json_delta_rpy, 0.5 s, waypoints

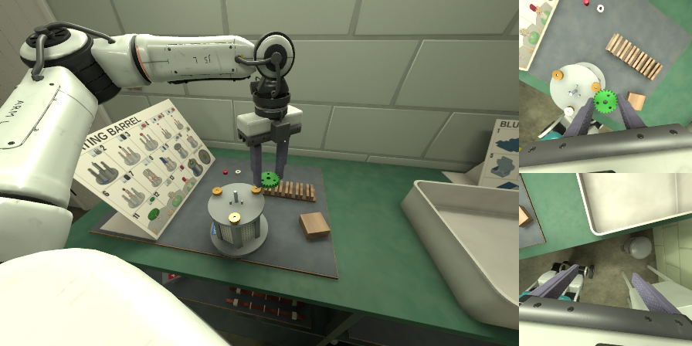R 383 -348 289, 0 0 -100, 0 -100 0, 128. L 445 209 208, 1 0 -100, 88 -47 1, 54. Head 32 38. Camera 143 46 490, 67 42 -62, 53 -85 0

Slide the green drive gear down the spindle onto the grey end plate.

{"right": {"position": {"x": 0.1, "y": 0.0, "z": -0.3}, "rotation": {"roll": -0.1, "pitch": 0.0, "yaw": -0.1}}, "left": {"position": {"x": -62.5, "y": 58.8, "z": 0.6}, "rotation": {"roll": 0.3, "pitch": 0.4, "yaw": 3.3}, "grip": 0.35}}
